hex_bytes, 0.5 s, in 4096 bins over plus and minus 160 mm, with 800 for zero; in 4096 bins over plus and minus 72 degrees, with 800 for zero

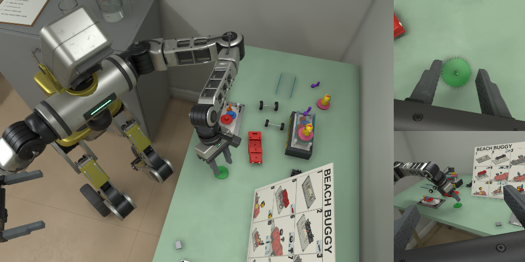R -351 650 226, 95 7 29, 30 -4 -95, 110. L 70 905 421, 29 91 -30, -71 0 -71, 46. Base. Camera 961, -1 85 52, 100 1 0

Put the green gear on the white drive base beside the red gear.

8008008008008008000007F480381A80080080095E800800800
